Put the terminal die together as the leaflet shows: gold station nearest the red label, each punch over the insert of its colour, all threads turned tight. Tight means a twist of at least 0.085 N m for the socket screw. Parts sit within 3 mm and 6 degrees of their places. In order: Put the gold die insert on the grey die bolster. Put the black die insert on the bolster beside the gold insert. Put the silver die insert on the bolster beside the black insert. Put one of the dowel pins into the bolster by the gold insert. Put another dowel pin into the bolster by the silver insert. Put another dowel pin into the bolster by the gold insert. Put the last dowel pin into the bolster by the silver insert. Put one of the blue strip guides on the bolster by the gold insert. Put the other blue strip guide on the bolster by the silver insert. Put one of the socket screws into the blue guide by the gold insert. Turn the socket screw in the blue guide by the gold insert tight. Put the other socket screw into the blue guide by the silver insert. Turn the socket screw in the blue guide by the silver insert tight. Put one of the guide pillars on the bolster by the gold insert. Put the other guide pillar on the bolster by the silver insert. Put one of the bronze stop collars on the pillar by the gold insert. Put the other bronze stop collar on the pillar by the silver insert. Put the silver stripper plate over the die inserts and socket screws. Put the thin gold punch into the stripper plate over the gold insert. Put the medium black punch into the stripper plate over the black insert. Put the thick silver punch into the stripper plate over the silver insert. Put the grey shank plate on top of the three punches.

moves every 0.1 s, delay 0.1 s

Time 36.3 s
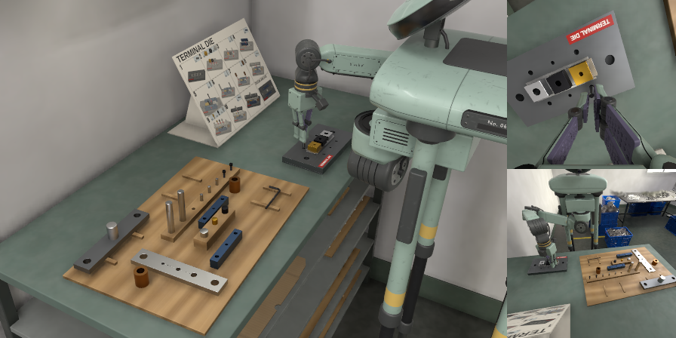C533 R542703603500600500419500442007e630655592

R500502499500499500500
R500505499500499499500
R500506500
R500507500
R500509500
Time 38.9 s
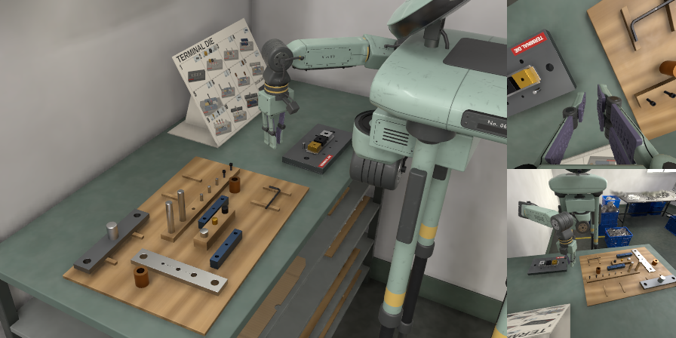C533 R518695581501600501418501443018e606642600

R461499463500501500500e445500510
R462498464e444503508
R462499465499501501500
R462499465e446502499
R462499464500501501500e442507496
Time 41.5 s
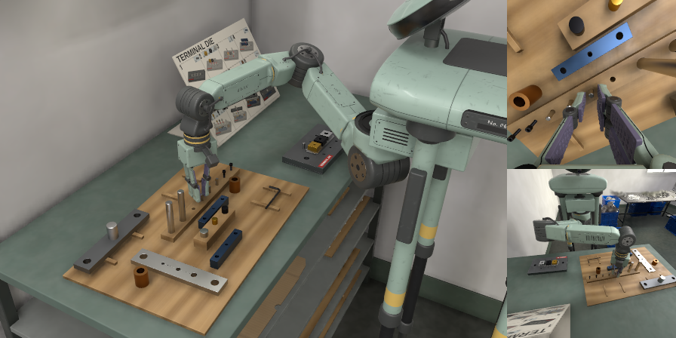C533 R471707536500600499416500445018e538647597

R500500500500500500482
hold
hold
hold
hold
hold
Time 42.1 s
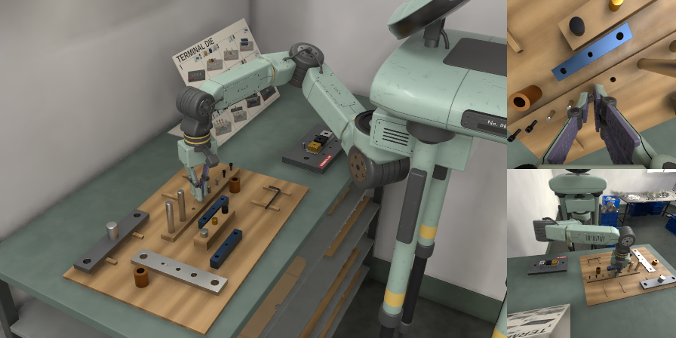C533 R471707536500600499416500445008e538647597

R500497500
R500485500
R502472502
R511469512
R523474524500501500500
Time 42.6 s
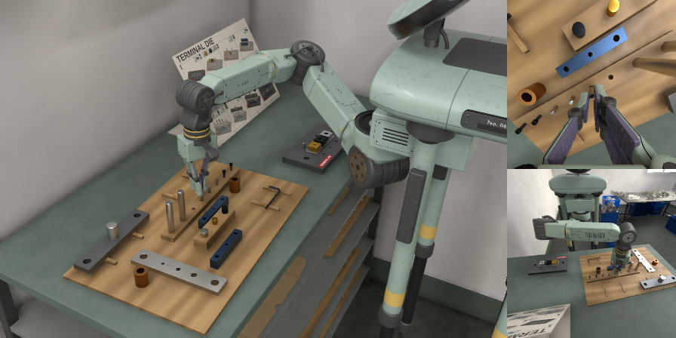C533 R471701537500600499416499446007e539644596

R533485535
R538494539500501499500
R539499541500501499500
R540500541500501499500
R540500542500501499500e556509509
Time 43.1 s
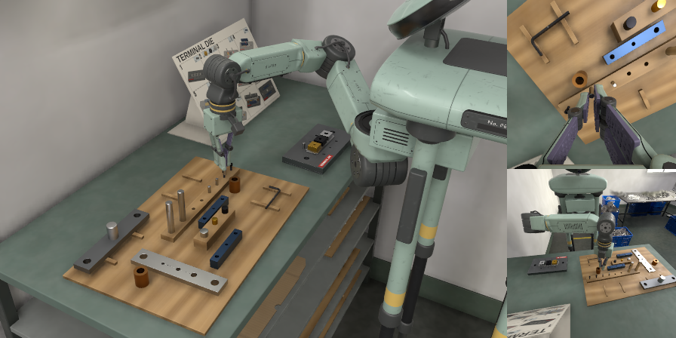C533 R487694554499600499415499447007e562645605

R539499541
R540499542501501499500
R539500541501501499500
R539500541500501499500e554506493
R540499542500501499500e555497486
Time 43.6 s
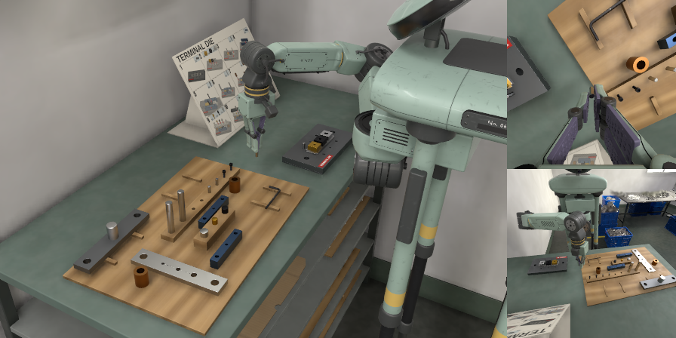C533 R509693576499600500414499448007e592651607

R539499541501502499500e551498484
R539499541e548495480
R540499542500501500500e544498479
R540499541500501500500e539501480
R540499542e535495477
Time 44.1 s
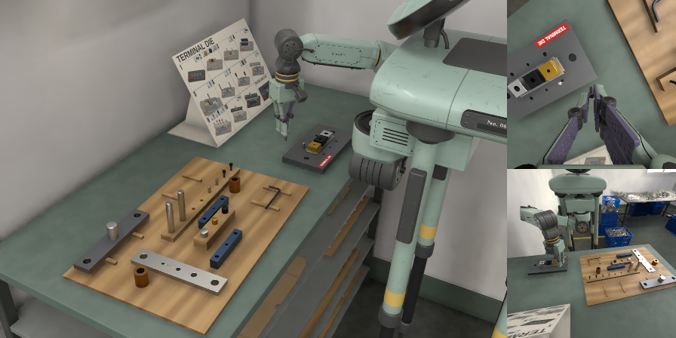C533 R530693597500600499413499450007e618651598

R539499541501501499500e528494479
R539499541e524502483
R535502537501501500500e519510489
R525512527e513511493
R513520514
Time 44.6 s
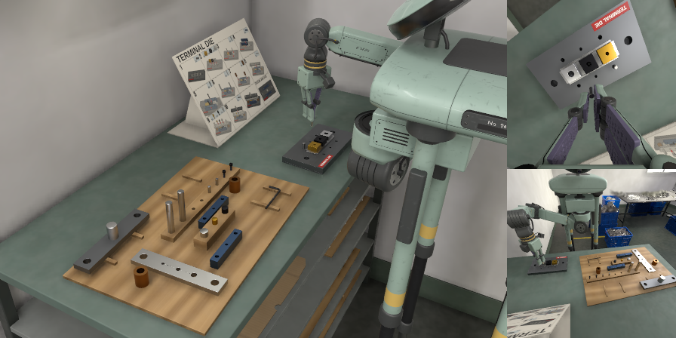C533 R550693619499600499412499452007e633652588

R504523505
R501521501
R499513499500501500500
hold
R500500500500500500500
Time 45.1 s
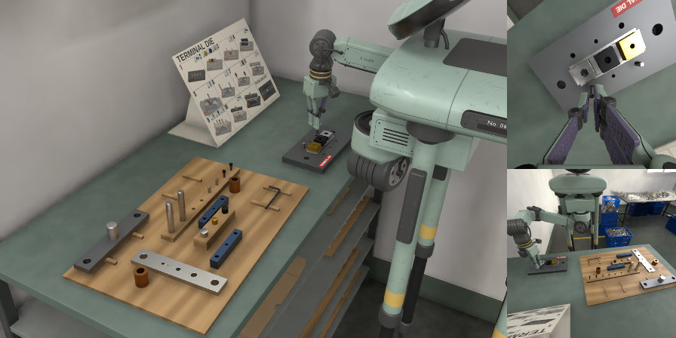C533 R554702622500600500412500452007e636657588

hold
R500500500
hold
R499502500
R500505500
R500507500
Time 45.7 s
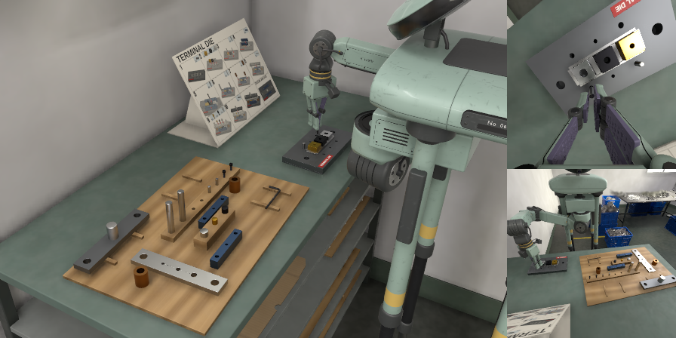C533 R554703622500600500412500452007e636657588

R500507500
R500509500
R500510500
R500507500
R500503500
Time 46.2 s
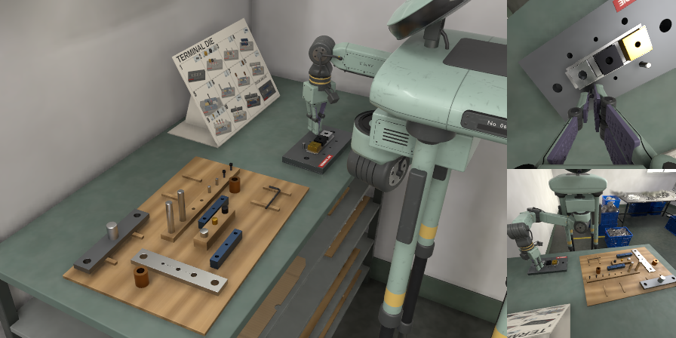C533 R554707622500600500412500452007e636660588

hold
hold
R500500500500500500511
hold
hold
hold
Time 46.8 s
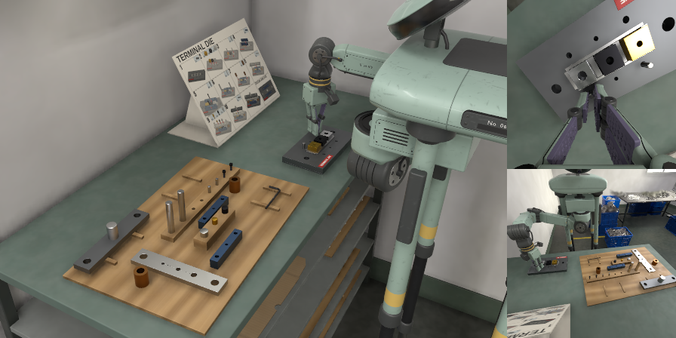C533 R554708622500600500412500452011e637660588

hold
hold
R499493500
R499479499500501500500
R492471492500506500500
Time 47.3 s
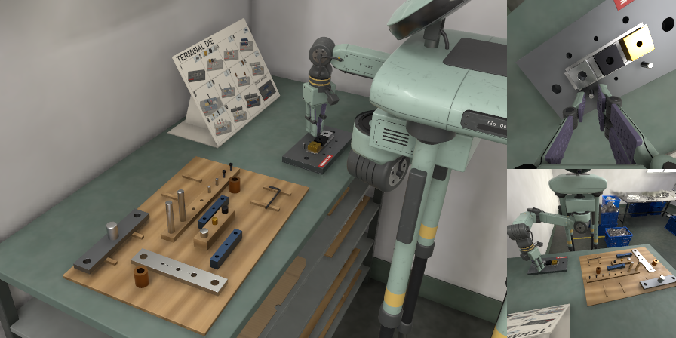C533 R554707622500600500412500452018e636660588

R482472481500514500500
R473482472500520500500
R469491468500523500500
R468498467500525500500e481476505
R467499465499526500500e477474505
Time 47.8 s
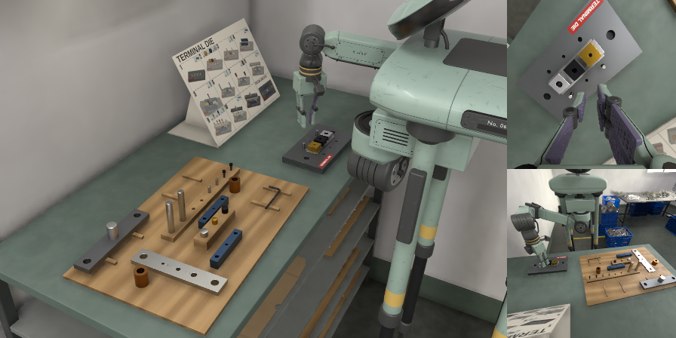C533 R544696612500600500403500477018e630649590

R467499466499525500500e475486511
R466499465499525500500e472496516
R467500466500525501500e469505519
R468499466500525501500e467501516
R468499466500526501500e463501516
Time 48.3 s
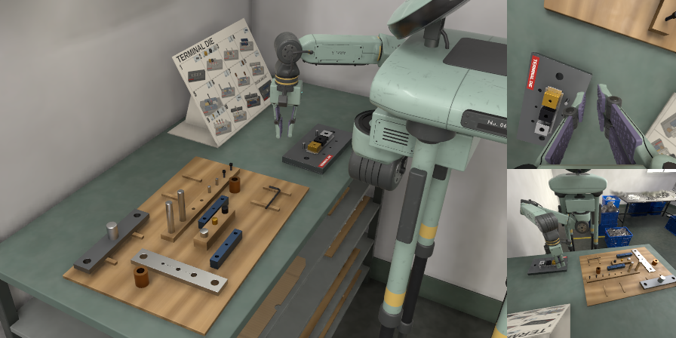C533 R526695594500600500403500523018e616642596

R467499466499526500500e459502516
R466500466499526500500e457501514
R467499467500525500500e456500511
R468499467500525501500e456498507
R468499466500525501500e454499505
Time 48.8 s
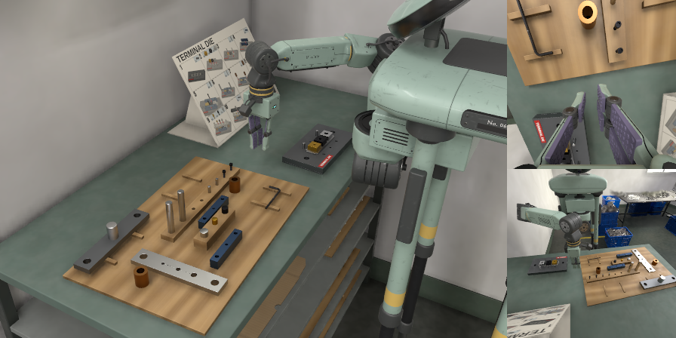C533 R509695576501600500423500564018e594642603

R467499466500526501500e451501503
R467499466500526500500e451506503
R467499466499526500500e450502497
R467499466499525501500e451503494
R469502467500524501500e455500491
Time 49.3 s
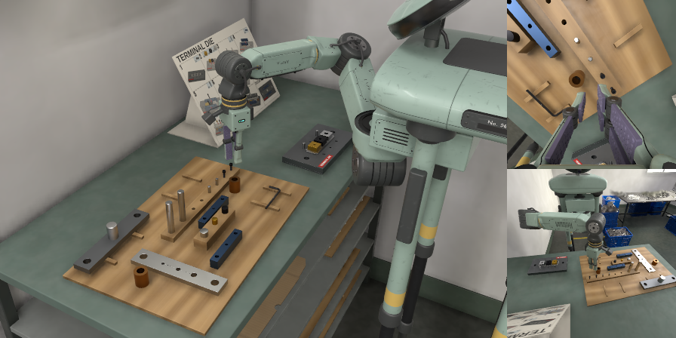C533 R491694558501600500460500592018e568642604

R470508468500523501500e458499489
R477516476500518501500e466509493
R487522487500511501500e479519500
R495519496
R499510499
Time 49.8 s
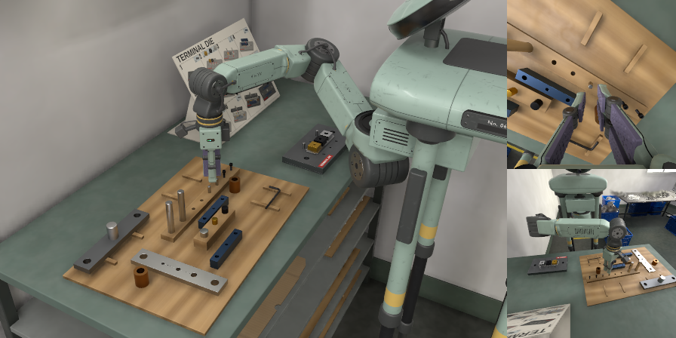C533 R478700544500600500493500600018e548646601

hold
hold
hold
R500504500
R500509500
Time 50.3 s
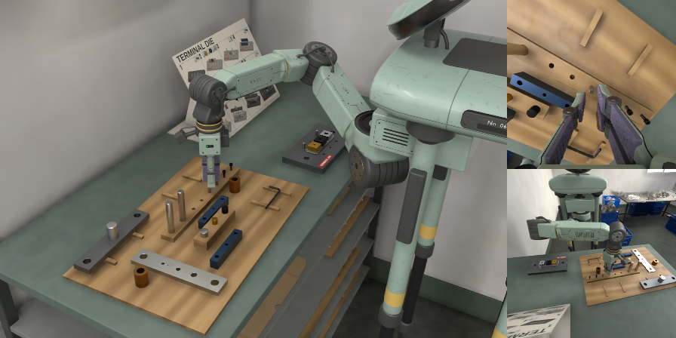C533 R478703544500600500494500600018e547647601

R500511501
R500510501499500500500
R500506500
hold
hold
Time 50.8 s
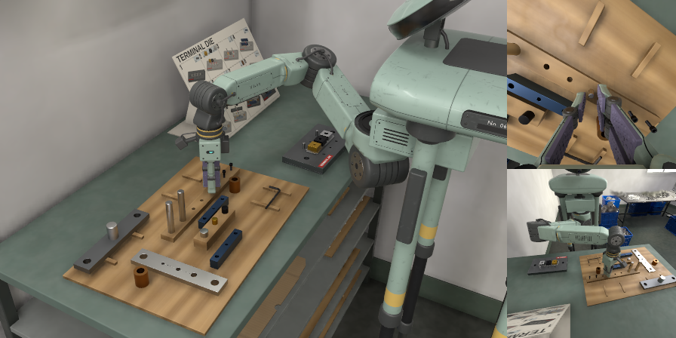C533 R478707544500600499494501600018e547650602

hold
R500500500500500500482
hold
hold
hold
hold
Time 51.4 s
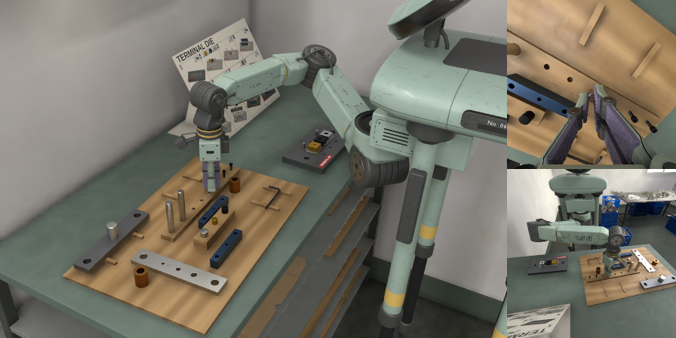C533 R478707544500600499494501600008e547650602

hold
R500492500
R500477500
R508469505500503500500
R521470513501509500500
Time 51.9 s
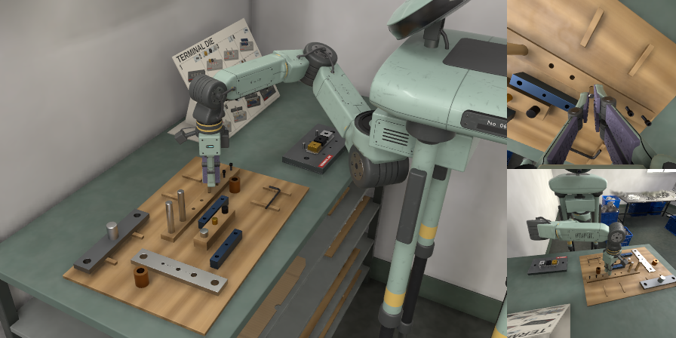C533 R478701544499600499494501600007e548648602

R535479521500514500500
R543489526500518499500
R548497529500519499500
R548499529500520499500
R549499529499520499500
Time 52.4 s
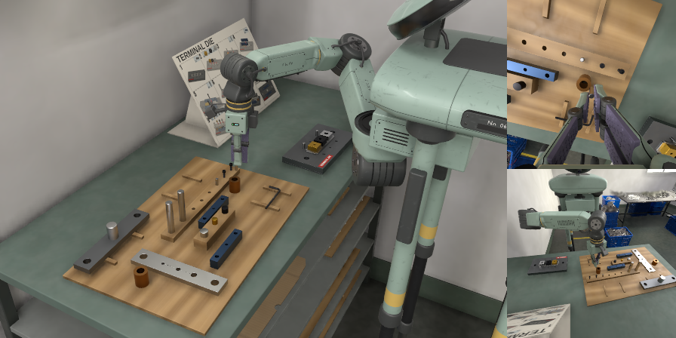C533 R498694556499600500522500597007e570643605

R549500529500520499500e564509499
R550500529500520499500
R549499529500520499500
R548499529500520499500
R548499529500520499500
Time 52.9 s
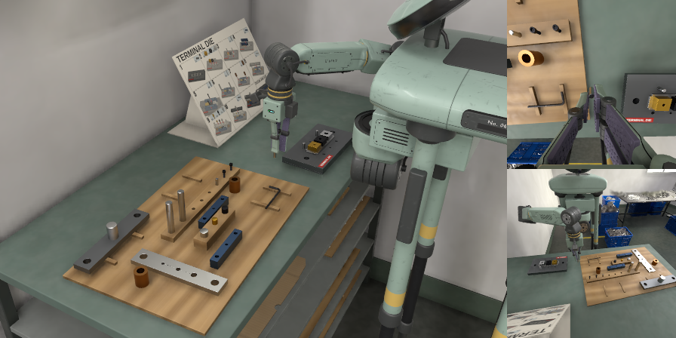C533 R524693571499600500556501583007e605647603

R548499530500520499500
R548499529500519499500e558499463
R549500530500520499500e555496457
R548500529500520499500e547499458
R538506523500516500500e535498463
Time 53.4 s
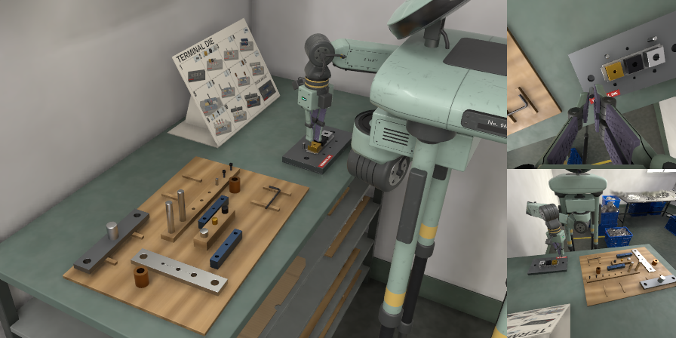C533 R549693586499600499581501558007e635650586

R523516514501509500500e522497474
R511523506501504499500e511501488
R503523502
R500517501
hold
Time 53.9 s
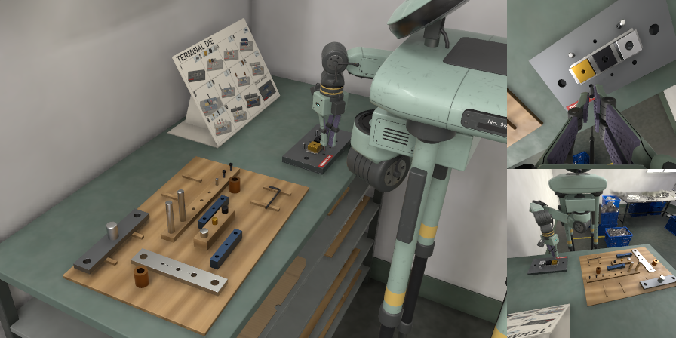C533 R558702592500600500588501547007e646651575

hold
hold
hold
R499502500
R499505500
R499507500
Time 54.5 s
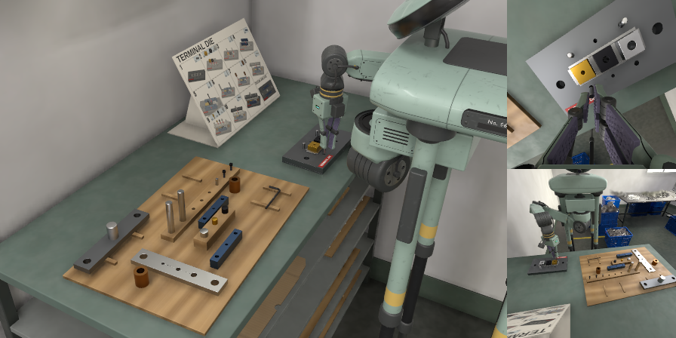C533 R558703592499600500588500548007e646652575

R500507500
R500509500
R500511500
R500507500
hold
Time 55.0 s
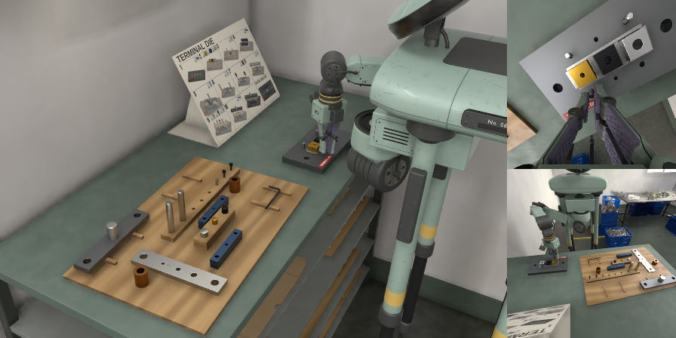C533 R558707592500600500588500548007e646654576

R500500500
hold
R500500500500500500511
hold
hold
hold
